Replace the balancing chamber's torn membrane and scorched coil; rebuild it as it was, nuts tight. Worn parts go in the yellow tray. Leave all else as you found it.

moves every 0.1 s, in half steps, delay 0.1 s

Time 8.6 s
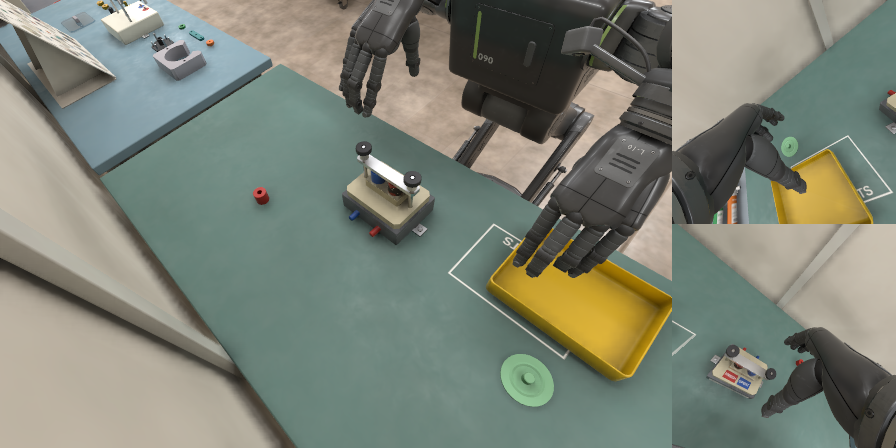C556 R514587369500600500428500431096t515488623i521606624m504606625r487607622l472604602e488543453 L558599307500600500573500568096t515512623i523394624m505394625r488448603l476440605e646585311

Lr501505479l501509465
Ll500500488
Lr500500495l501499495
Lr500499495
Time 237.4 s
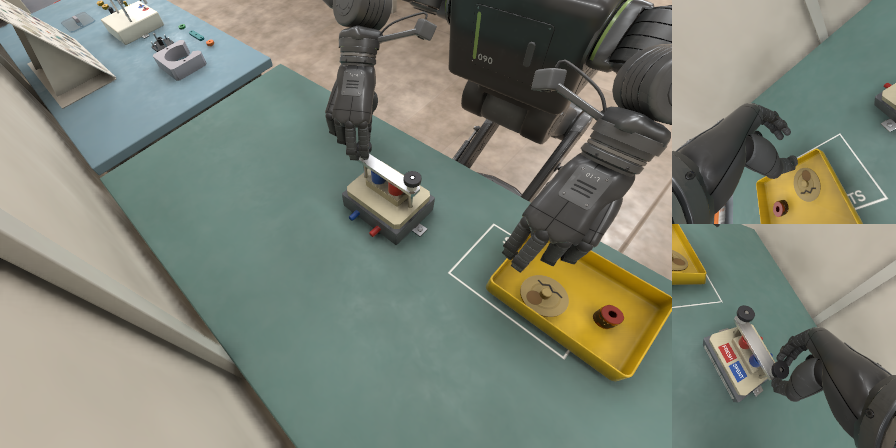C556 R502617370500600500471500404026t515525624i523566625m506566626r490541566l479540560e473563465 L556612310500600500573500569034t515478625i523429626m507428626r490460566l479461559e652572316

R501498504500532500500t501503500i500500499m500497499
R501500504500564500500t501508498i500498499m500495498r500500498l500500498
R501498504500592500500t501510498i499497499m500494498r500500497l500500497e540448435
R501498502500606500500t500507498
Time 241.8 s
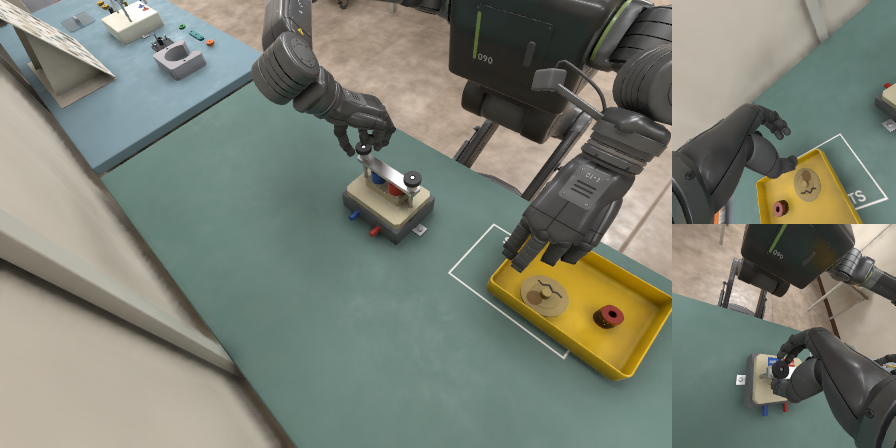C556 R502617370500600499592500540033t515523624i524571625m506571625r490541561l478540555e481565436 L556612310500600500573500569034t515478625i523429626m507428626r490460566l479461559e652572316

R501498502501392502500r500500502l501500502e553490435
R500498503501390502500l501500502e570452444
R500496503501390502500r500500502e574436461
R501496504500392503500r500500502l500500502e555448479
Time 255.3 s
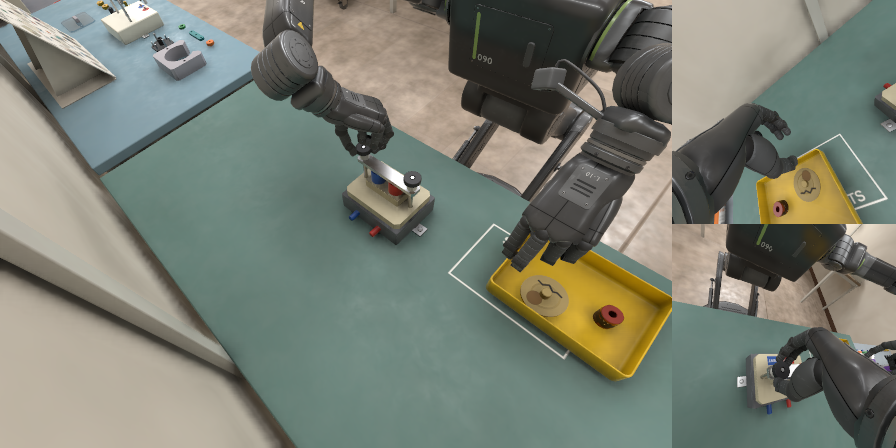C556 R502618371499600500600501509022t512527624i524564625m506565625r490542556l478541551e485556437 L556611310500600500573500569034t515478625i523429626m507428626r490460566l479461559e652572316

R501498502499596498500e475490587
R500498503499586498500e485490574
R500498503500572500500e496484559
R501498502498560501500e499488544
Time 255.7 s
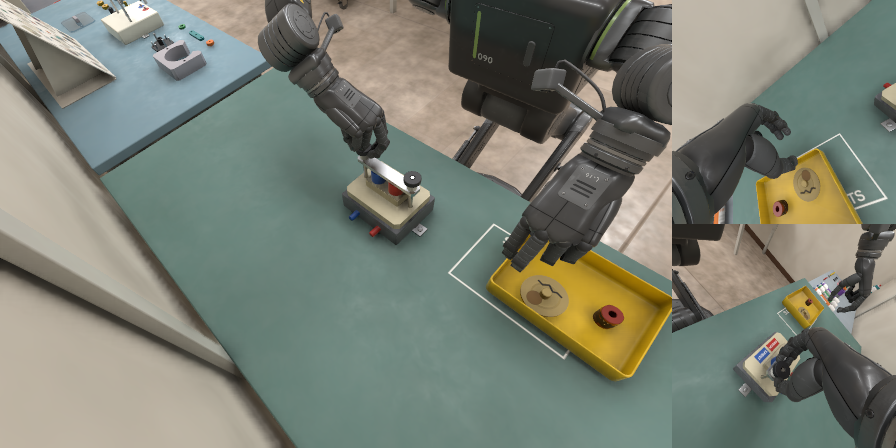C556 R502618371500600501583500445022t511528624i524564625m506566625r490543556l478541551e481553454 L556612310500600500573500569034t515478625i523429626m507428626r490460566l479461559e652572316

R500498500498546501500t508514496m500492497e501492533
R498498501500536500500e500494523
R498498501500522500500t509515496
hold
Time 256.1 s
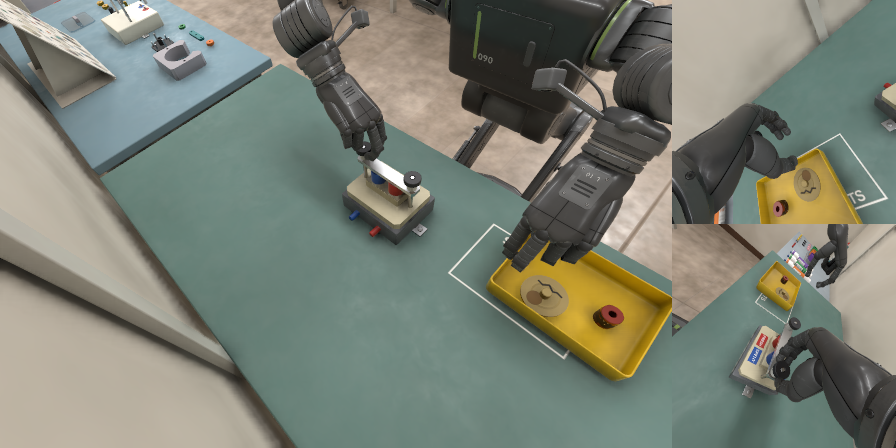C556 R502618371500600500562500422022t511528623i524564625m507566625r490543556l478541551e481550462 L556611310500600500573500569034t515478625i523429626m507428626r490460566l479461559e652572316

hold
Rt510515496m499492497
Rt508511498i499495499m499494498
Rt502504499i500498499m500498499
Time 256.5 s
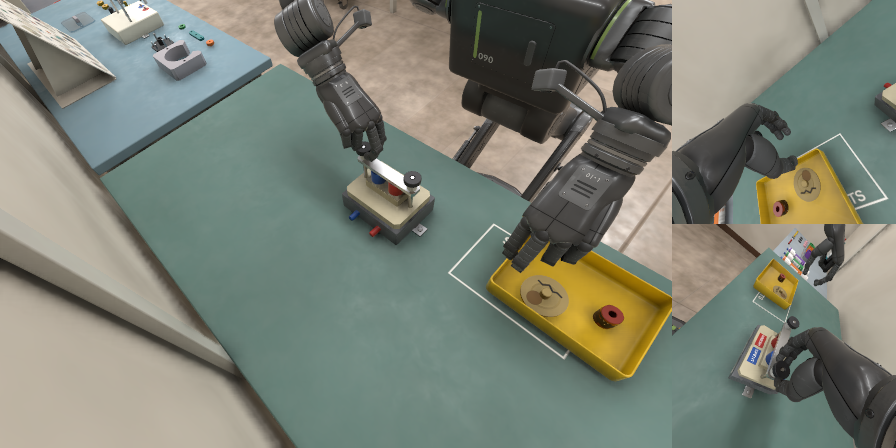C556 R502618370500600500562500421022t512528624i524564625m507566625r490543556l478541551e481550463 L556612310500600500573500569034t515478625i523429626m507428626r490460566l479461559e652572316

Rt499500500i500501500m500501500
Rt499499500m500501500
R501496502t500498500i499502500m500502500
R503484503t501497500i500502500m500502500
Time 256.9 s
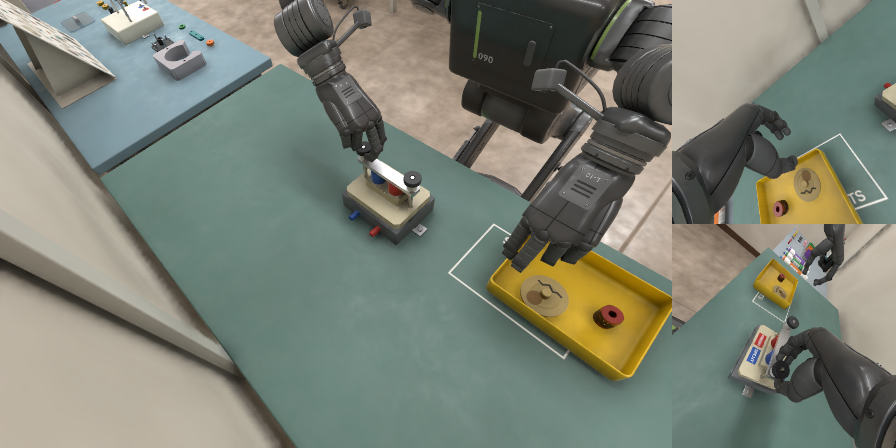C556 R502618370500600500561500421025t511526624i524566625m507567625r490543556l478541551e481550463 L556612310500600500573500569034t515478625i523429626m507428626r490460566l479461559e652572316

R501470504t501497500i500503500m500503500
R496456511i500503500m500503500r500499501l500499501
R491448520t502499500i500503500r500499502l501498503
R482440535t503499501r500500505l501498505e497502538
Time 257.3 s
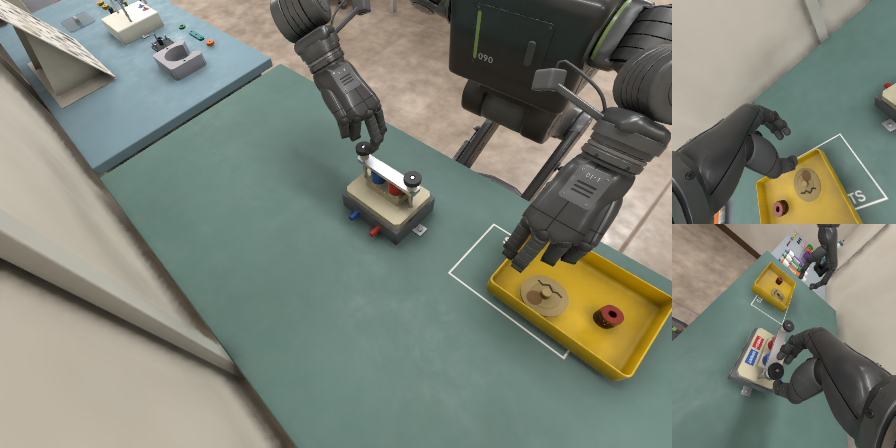C556 R502611372500600500561500421032t511523624i524569625m507571625r490542556l478541551e482548464 L556612310500600500573500569034t515478625i523429626m507428626r490460566l479461559e652572316

R474436547r500499504e490512549
R475450543r500499507
R483466529t501500500l500500503
R493484513r500499504
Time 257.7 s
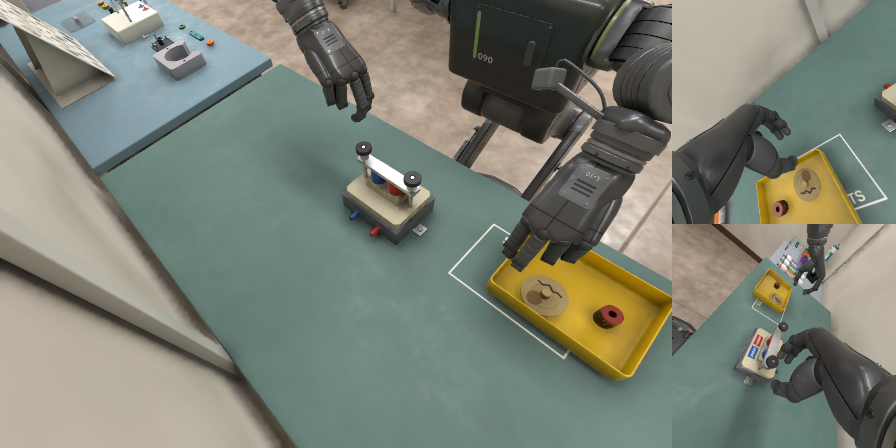C556 R497599380500600500561500421034t514522625i524571625m507571625r490541564l479539556e481549474 L556611310500600500573500569034t515478625i523429626m507428626r490460566l479461559e652572316

R498494504r500500502l500500503
hold
hold
hold
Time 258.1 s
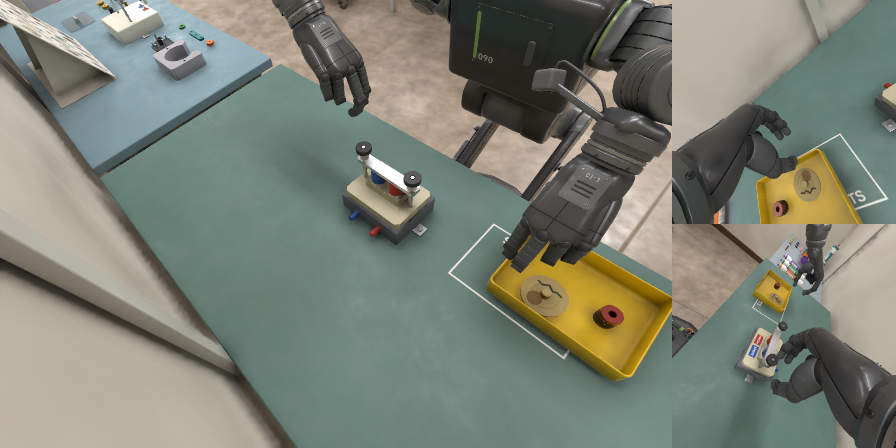C556 R496599380500600500561500421034t515522624i524571625m507571625r490541566l478539559e481549475 L556612310500600500573500569034t515478625i523429626m507428626r490460566l479461559e652572316

hold
hold
hold
hold
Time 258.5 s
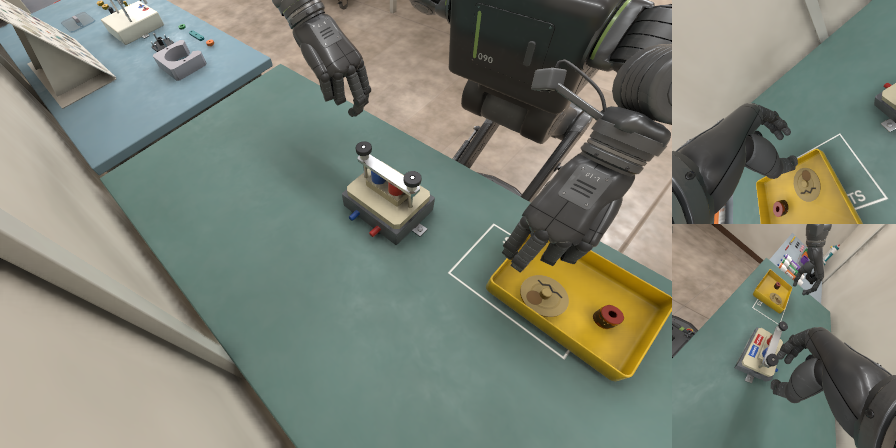C556 R496599380500600500561500421034t515522624i524571625m507571625r490541566l478539559e481549475 L556612310500600500573500569034t515478625i523429626m507428626r490460566l479461559e652572316

hold
hold
hold
hold
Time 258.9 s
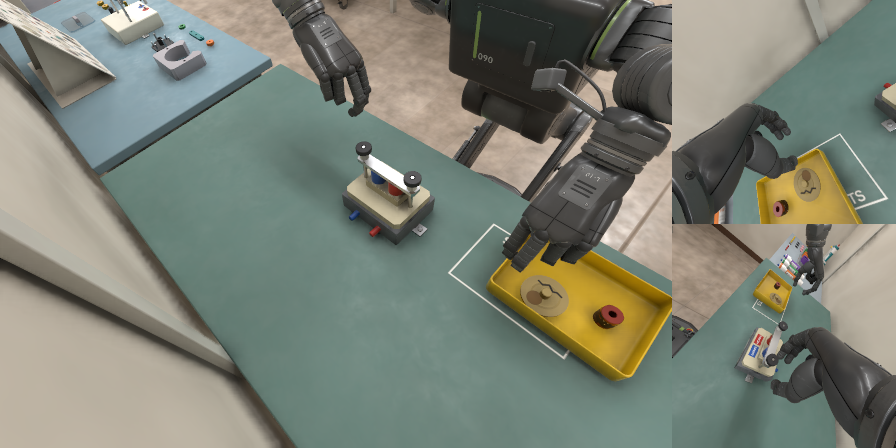C556 R496599380500600500561500421034t515522624i524571625m507571625r490541566l478539559e481549475 L556612310500600500573500569034t515478625i523429626m507428626r490460566l479461559e652572316

done
